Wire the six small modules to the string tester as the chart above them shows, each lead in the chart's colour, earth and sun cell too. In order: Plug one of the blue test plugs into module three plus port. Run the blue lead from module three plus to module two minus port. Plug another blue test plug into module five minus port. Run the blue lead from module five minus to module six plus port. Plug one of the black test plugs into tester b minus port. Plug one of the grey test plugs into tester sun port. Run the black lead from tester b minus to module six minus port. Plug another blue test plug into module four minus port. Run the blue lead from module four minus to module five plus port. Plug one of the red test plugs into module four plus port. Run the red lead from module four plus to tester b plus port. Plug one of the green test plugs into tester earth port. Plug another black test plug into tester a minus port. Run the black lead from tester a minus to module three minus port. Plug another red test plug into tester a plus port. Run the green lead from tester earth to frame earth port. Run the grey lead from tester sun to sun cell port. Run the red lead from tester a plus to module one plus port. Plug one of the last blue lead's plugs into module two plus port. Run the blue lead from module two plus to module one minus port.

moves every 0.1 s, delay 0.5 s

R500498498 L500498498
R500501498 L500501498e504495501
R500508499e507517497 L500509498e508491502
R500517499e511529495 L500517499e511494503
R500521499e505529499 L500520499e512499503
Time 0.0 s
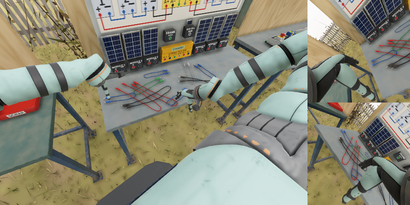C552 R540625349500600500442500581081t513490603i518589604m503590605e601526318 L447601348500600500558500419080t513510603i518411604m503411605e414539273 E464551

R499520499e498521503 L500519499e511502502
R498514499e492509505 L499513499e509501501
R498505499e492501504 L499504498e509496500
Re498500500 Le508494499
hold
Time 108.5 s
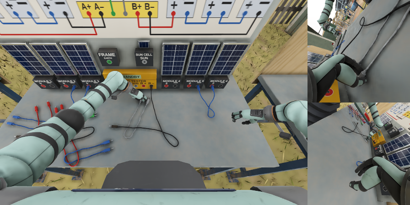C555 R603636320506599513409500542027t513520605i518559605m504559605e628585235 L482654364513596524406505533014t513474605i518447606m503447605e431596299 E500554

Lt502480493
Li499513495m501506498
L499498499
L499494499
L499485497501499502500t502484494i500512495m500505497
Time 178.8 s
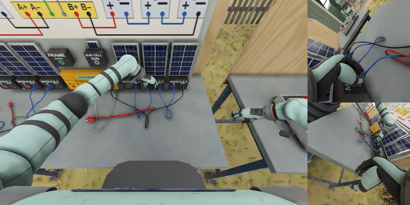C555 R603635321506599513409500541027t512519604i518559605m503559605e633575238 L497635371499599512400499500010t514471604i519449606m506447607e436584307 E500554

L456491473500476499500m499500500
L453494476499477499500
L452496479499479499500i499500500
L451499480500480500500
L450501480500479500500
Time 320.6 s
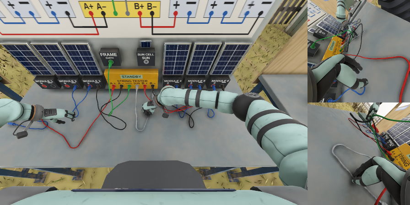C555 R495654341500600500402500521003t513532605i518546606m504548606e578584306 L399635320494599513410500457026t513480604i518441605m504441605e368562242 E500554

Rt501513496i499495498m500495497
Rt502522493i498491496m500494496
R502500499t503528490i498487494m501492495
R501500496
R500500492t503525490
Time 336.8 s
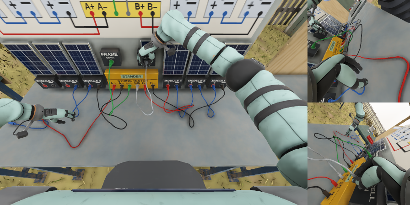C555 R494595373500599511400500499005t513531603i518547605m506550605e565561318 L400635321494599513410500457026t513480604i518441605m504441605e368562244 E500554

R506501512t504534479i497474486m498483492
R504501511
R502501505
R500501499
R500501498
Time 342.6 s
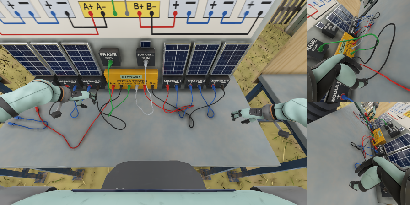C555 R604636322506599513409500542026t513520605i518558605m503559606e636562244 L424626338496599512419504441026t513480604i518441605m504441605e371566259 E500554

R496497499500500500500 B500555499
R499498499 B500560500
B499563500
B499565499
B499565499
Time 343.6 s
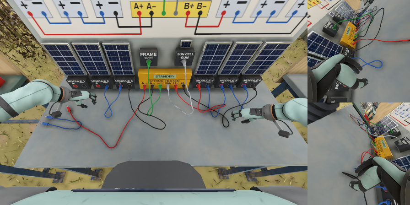C555 R604636322505599513409500542026t513520605i518558605m503559606e640563244 L424626338496599512419504441026t513480604i518441605m504441605e374566259 E500554

B500532499
B500522499
B500512500
hold
hold
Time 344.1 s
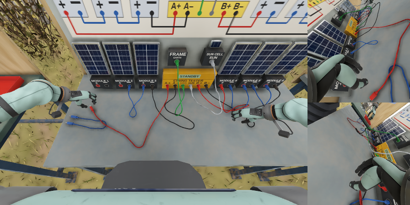C555 R605636321506599513409500542026t513520605i518558605m503559606e638562244 L425626338497599512419504441026t513480604i518441605m504441605e372566259 E500554

hold
hold
hold
hold
L498506504
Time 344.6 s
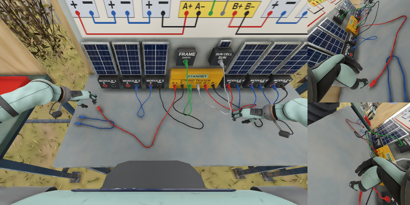C555 R605636322506599513409500542026t513520605i518558605m503559606e637563244 L425626338496599512419504441026t513480604i518441605m504441605e372566259 E500554

L498514509
L498522513
L497527516
L497528516
L497525513
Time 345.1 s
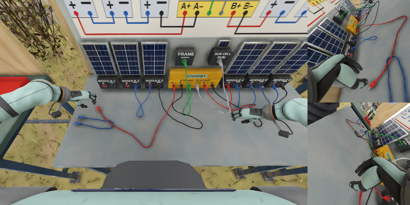C555 R604636322506599513409500542026t513520605i518558605m503559606e637563244 L424626338496599512419504441026t513480604i518441605m504441605e371566259 E500554

L497518508
L498511504500499500500
L499505501
hold
hold
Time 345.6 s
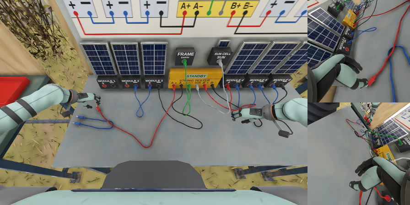C555 R604636322506599513409500542026t513520605i518558605m503559606e636563244 L423639345496599511419504441026t513480604i518441605m504441605e376577264 E500554

hold
L500504499501499500500
L501510499502499501500
L500513498502499501500
L500513499
L500512499
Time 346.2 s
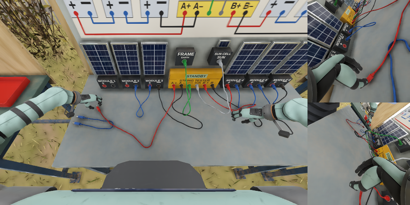C555 R604636321506599513409500542026t513520605i518558605m503559606e636562244 L422645348496599511420504441026t513480604i518441605m504441605e379581266 E500554

L500509499
L500506499
L499503499
Lt499500500
hold
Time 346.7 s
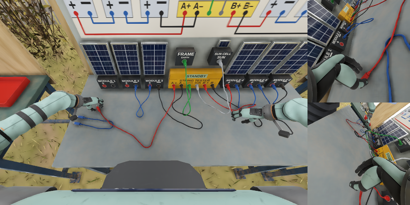C555 R604636322506599513409500542026t513520605i518558605m503559606e636562244 L422651348495599513420504440026t513480604i518441605m504441605e381585266 E500554

hold
Lt500499501i500503500m500503500
Lt500496500i500505500m500505500
Lt500496500i500505500m500505500
Lt500495500i500505500m500505500
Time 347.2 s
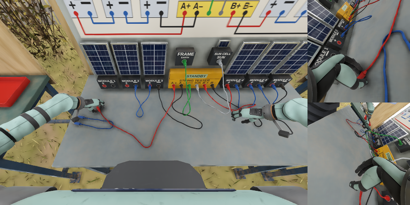C555 R604636322506599513409500542026t513520605i518558605m503559606e636563244 L422654348495599513420504440026t513480604i518441605m504441605e382587266 E500554

Li500505500m500505500
Lt500496500i500505500m500505500
Lt500495500i500506500m500505500
Lt500494500i500506500m500505500
Lt500498500i500504500m500501500
Lt501491497i499505497m500502498
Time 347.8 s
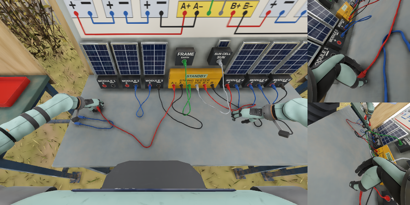C555 R604636322506599513409500542026t513520605i518558605m503559606e636563244 L422654348495599513421504439017t513477605i518447605m504448605e382587266 E500554

Lt502484494i499509495m500504497
Lt503478492i499511495m500506497
Lt503480493
Li499512495
L500499499t502481493
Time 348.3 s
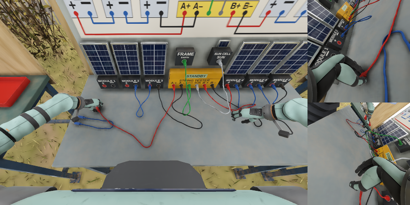C555 R604636322506599513409500542026t513520605i518558605m503559606e636563244 L422654348495599513420504439011t512476605i518452606m504452606e382587266 E500554

L500496499
L500490499
L500479500500502501500
L501469500499506502500
L503463503497512504500
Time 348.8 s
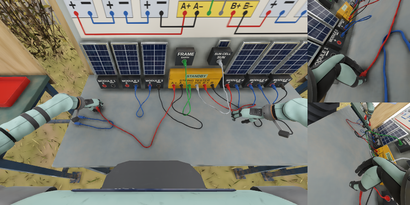C555 R604636322506599513409500542026t513520605i518558605m503559606e636563244 L422654348495599513420504440008t512473604i517452605m503452605e382587266 E500554

L506462507496518506500
L510471513496521507500
L511482518496522507500
L512494523497522508500
L510503525498522508500
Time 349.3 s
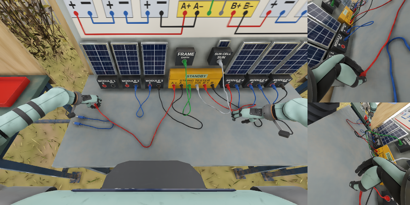C555 R604636322506599513409500542026t513520605i518558605m503559606e636562244 L423644348493599512417501445008t512473604i517452605m503452605e379582267 E500554

L507505523499518507500
L504505520500513506500
L501503513500507503500
L500500507
L499499503
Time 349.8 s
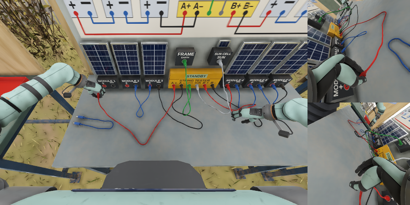C555 R604636321506599513409500542026t513520605i518558605m503559606e636562244 L428635358484598510403486483008t512473604i517452605m503452605e386576283 E500554

hold
hold
hold
L500499500501501501500
L500499501503503501500
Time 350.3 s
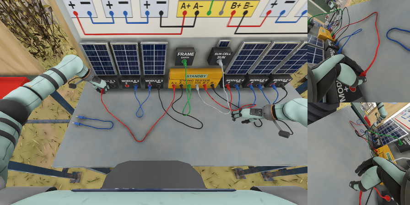C555 R604636321506599513409500542026t513520605i518558605m503559606e636562243 L429637367480597512402480500008t512473604i517452605m503452605e398577295 E500554

L500499501503503500500
L500499501t501482493
L500499502
L499499502
L499499502
L500498502
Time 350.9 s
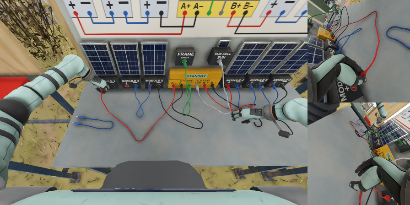C555 R604636321506599513409500542026t513520605i518558605m503559606e636562243 L429637368479597515402479501008t512473604i517452605m503452605e398577295 E500554

L500498502
L499499502
L499499502
L499498503
L500498503
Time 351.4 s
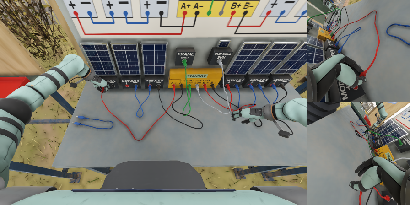C555 R604636321506599513409500542026t513520605i518558605m503559606e636562243 L429638369480597516402479502008t512473604i517452605m503452605e400577296 E500554

L500499504
L499499504
hold
hold
L499499499
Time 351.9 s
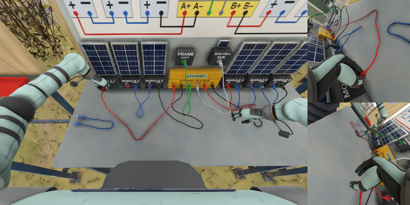C555 R604636321506599513409500542026t513520605i518558605m503559606e636562244 L429638371480597516402479502008t512473604i517452605m503452605e401577298 E500554

hold
hold
hold
hold
hold
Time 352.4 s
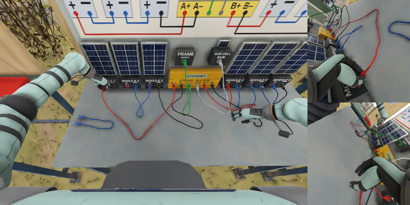C555 R604636321506599513409500542026t513520605i518558605m503559606e636562244 L429638372480597516402479502008t512473604i517452605m503452605e403577299 E500554

L499498500t500487496i500509497m500505498
L499498501t500496499i500503499m500501499
L499498502t500501500i500499500m500499500
Lt500501500i500499500m500499500
L498500497499498500500t499502500i500498500m500498500
L497500493497497500500t499502500i500498500m500498500
Lt500503500i499497500m500496500
L498499496499499500500t500502500
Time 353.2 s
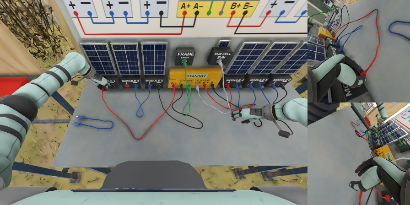C555 R604636321506599513409500542026t513520605i518558605m503559606e636562244 L429637372480597516402479502010t513474604i517451606m503452605e403577299 E500554

Lt500500499
Lt500499500i501498500m500498500
L500498500t500497501i502504500m501503500
Lt500496501i501506500m501505500
L500498499t500495501i501507500m500506500
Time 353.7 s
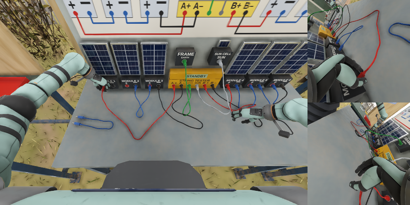C555 R604636321506599513409500542026t513520605i518558605m503559606e636562243 L429638371479597513402479500017t512477604i516448606m503447605e402577298 E500554

Lt500494500i500502500m500506500
Lt501492498i500507498m500503499
Lt503477490i499516493m500508496
Lt505465480i498525486m501513492
Lt506463477i497526485m501515491
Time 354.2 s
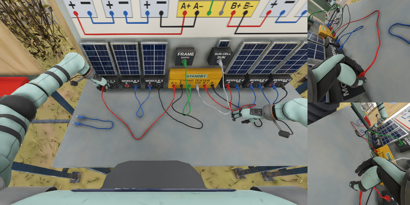C555 R604636321506599513409500542026t513520605i518558605m503559606e636562243 L429638371479597512402479499012t512474605i518450606m504449606e402577298 E500554

L499498500t506463477i496526485m501516491
L498498502i497526485
L497497505
L496497508
L495498510
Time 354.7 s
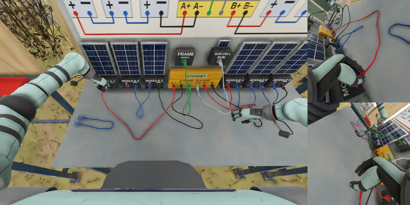C555 R604636321506599513409500542026t513520605i518558605m503559606e636562243 L429638371479597512402479499006t512471604i519454605m504450606e402577298 E500554

L495498512501499500500
L494497512m504516492
L493497511
L493497511
L495498511
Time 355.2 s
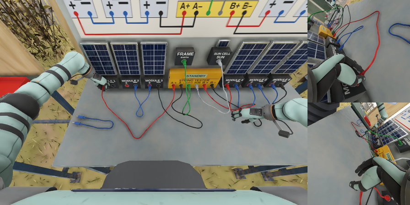C555 R604636322505599513409499542026t513520605i518558605m503559606e636563245 L428637373479597512402479500005t512470604i518453606m500450605e404577301 E500554

L497498510
L499499505
L500499500
L500499499
hold
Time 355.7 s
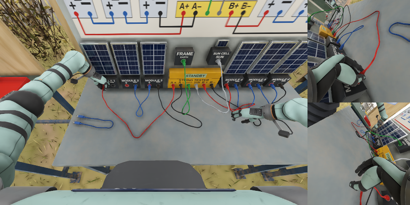C555 R603636322505599514409499542026t513520605i518558605m503559606e635562246 L427637375479597512402479501005t513468603i520451606m500448606e406576304 E500554

L500498500
hold
Lt505472486i497522489m504514494
L500498501t502490496i499508497m502504498
L500497501t501500500i500499500m500499500
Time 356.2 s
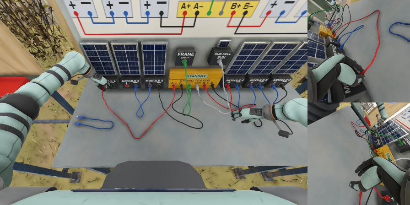C555 R604636322506599513409500542026t513520605i518558605m503559606e636562244 L429638372479597512402479500005t512468603i519452606m500449606e404577300 E500554

L500496500t500500499i499498500m499498500
L500495499t500501500i500498500m499498500
L501492498t500501500i500498500m499498500
L501489494500499499500t500505500i500494499m500496499
L500483484500492498500t500508500i499491499m502494499
L498478475501485497500i499493499m502496499
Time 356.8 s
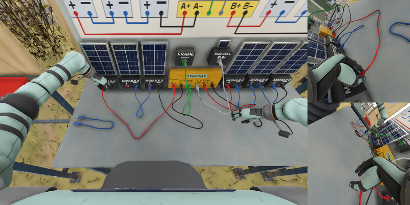C555 R604636321506599513409500542026t513520605i518558605m503559606e636562244 L429637372479597512402479499008t512470604i519451606m501448606e404577300 E500554

L492480469501479496500t500505501i499497500m503498500
L486486466501476495500
L482491467502475495500
L479495469502474496500
L476499472502474496500
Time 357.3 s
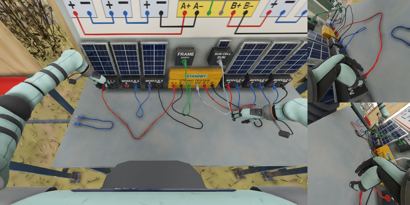C555 R604636321505599513409500542026t513520605i518558605m503559606e636562243 L429633369479597511402480494018t512475603i519444606m500443605e398575295 E500554

L475504474503474496500
L475508476503475496500
L475511478503475497500
L476516481504475498500
L480521484504475498500
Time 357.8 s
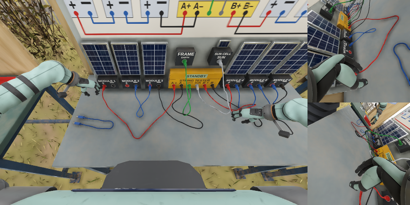C555 R604636321506599513409500542026t513520605i518558605m503559606e636562244 L422626352482598507414488451026t512480604i518441606m503441605e378569275 E500554

L484525488504474498500
L488527491504475499500
L493522495504481500500
L497515498503487501500
L499508499
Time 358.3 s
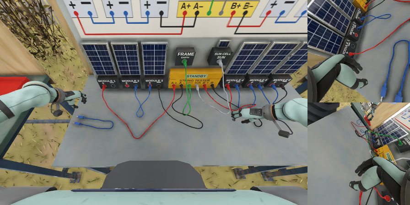C555 R604636322506599513409500542026t513520605i518558605m503559606e636563244 L408632340486599505447497415026t512480604i518441606m503441605e370565257 E500554

hold
L500499499500500500500
hold
L500500499
L500504499
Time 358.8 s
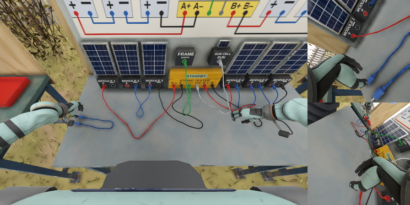C555 R604636322506599513409500542026t513520605i518558605m503559606e636563244 L403645336486599506484504401026t512480604i518441606m503441605e373578249 E500554

L500509499
L499513499
L499514499500499501500
L500512499
L500509499500500500500
L500505500
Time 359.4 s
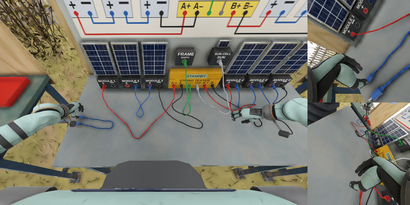C555 R604636322506599513409500542026t513520605i518558605m503559606e636563244 L403646336485599506485504401026t512480604i518441606m503441605e373580248 E500554

L499502500
hold
Lt501500500
hold
hold
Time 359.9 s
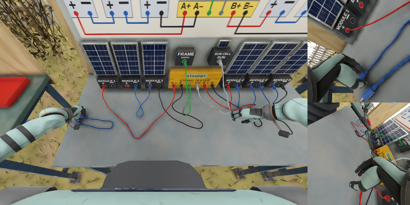C555 R604636322506599513409500542026t513520605i518558605m503559606e636563244 L403654336485599506485504401026t512480604i518441606m503441605e376585248 E500554

L500500499t501495500i500506500m500505500
hold
Li500506500m500505500
Lt500496500i500507500m500505500
Lt500496500i500507500m500505500
Lt500496500i500508499m500505500
Lt500498500i500509499m500506500
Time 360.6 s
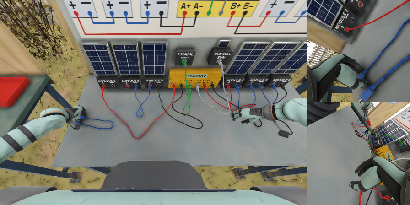C555 R604636322506599513409500542026t513520605i518558605m503559606e636563244 L403654336485599506485504401022t512479604i518444606m503443605e376585248 E500554

Lt500497499i500505498m500501499
Lt501489496i499508496m501502498
Lt502481493i499511494m501504497
Lt503479493i499513495
L499500499t502481493m500505498
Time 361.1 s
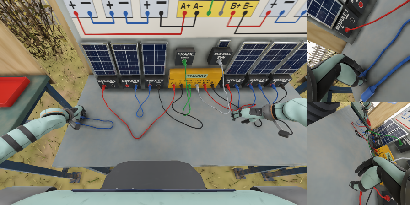C555 R604636322506599513409500542026t513520605i518558605m503559606e636563244 L403654336485599506485504401011t513474605i518451606m503450606e376586248 E500554

L499497499
L499493499
L500482500500502500500
L501469501500506500500t502484495i499512495m500505498
L506460502500512500500t502487496i499510496m500504498
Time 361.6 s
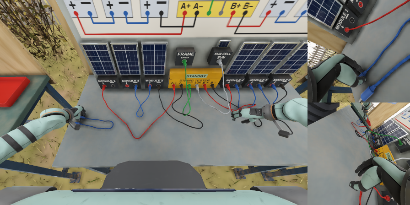C555 R604636322506599513409500542026t513520605i518558605m503559606e636563244 L403654336485599506485504401008t512473604i518452606m504451605e376586248 E500554

L513456503499518500500t502485495i499511495
L521459505499521499500t503483494i498512495m500505498
L530465508499522499500t503481493i498513495
L538473510499523499500
L542482511499523499500
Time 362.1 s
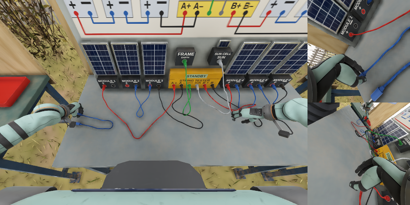C555 R604636322506599513409500542026t513520605i518558605m503559606e636563244 L403645337485599507479504402008t512473604i518453606m503451605e373580249 E500554

L544489512499522500500i500514494
L546494513499522500500
L545499514499521499500t502487496i500510496m501503499
L544504515499520499500t502486495
L543507516500521500500t502484494i499512495m500504498
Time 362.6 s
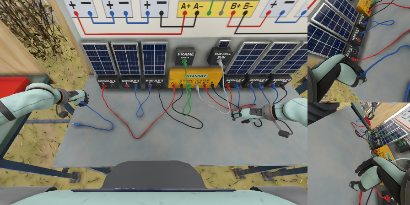C555 R604636322506599513409500542026t513520605i518558605m503559606e636563244 L419627341489599511442502419008t512473604i517452606m503451605e370564258 E500554

L541510518500522500500t503482494i499513495m500505498
L537513521500522500500t503481493i499514494
L532516524500524500500
L524516525500523500500
L514513523500519501500
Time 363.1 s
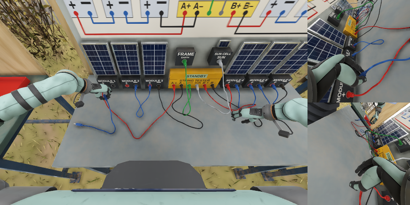C555 R604636322506599513409500542026t513520605i518558605m503559606e636562244 L444627349494599512414501449009t513473604i517452606m504451605e379572276 E500554

L506508518500513501500
L501503512501506500500
L498499506
L498498502t502484494i501512495m500503498
L498498500t501487496i501510496m500502499
